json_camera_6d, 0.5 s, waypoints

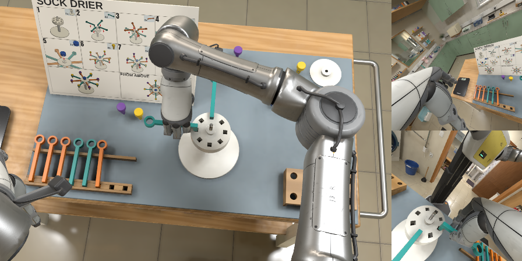R -32 -15 1040, -2 36 93, -6 93 -36, 5, tips 16 38 135, 25 59 136, 6 60 135, -12 59 131. L -285 91 693, -1 35 94, 64 72 -27, 104, tips 9 10 133, 25 -112 135, 6 -113 135, -11 -113 131. Base. Camera 1165, 1 -35 -94
{"right": {"position": [-0.032, -0.015, 1.040], "rotation": [0.998, 0.067, -0.005, -0.065, 0.930, -0.361], "gripper": 0.005, "thumb": [0.016, 0.038, 0.135], "index": [0.025, 0.059, 0.136], "middle": [0.006, 0.060, 0.135], "ring": [-0.012, 0.059, 0.131]}, "left": {"position": [-0.285, 0.091, 0.693], "rotation": [0.767, -0.599, 0.230, 0.642, 0.719, -0.268], "gripper": 0.104, "thumb": [0.009, 0.010, 0.133], "index": [0.025, -0.112, 0.135], "middle": [0.006, -0.113, 0.135], "ring": [-0.011, -0.113, 0.131]}, "base": [0.000, 0.000, 0.000]}

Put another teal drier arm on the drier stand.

{"right": {"position": [-0.031, -0.013, 1.045], "rotation": [0.998, 0.068, -0.005, -0.066, 0.930, -0.363], "gripper": 0.000, "thumb": [0.015, 0.057, 0.128], "index": [0.023, 0.047, 0.131], "middle": [0.006, 0.055, 0.132], "ring": [-0.012, 0.057, 0.130]}, "left": {"position": [-0.285, 0.091, 0.693], "rotation": [0.767, -0.599, 0.229, 0.642, 0.719, -0.266], "gripper": 0.104, "thumb": [0.009, 0.010, 0.133], "index": [0.025, -0.112, 0.135], "middle": [0.006, -0.113, 0.135], "ring": [-0.011, -0.113, 0.131]}, "base": [0.000, -0.001, 0.000]}
